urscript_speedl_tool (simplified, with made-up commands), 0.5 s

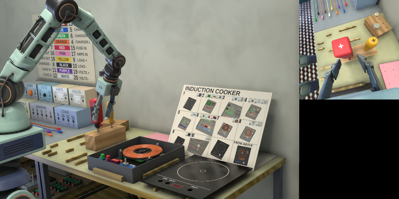R -242 456 1840, -31 91 28, 68 0 73, 64. Base. Camera 613, -1 21 98, 100 7 0

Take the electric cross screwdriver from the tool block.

speedl(in_tool([0.045, 0.000, 0.046, -0.01, 0.02, 0.01]), a=5)
rq_move(137)
set_base([0.000, 0.000, 0.000])
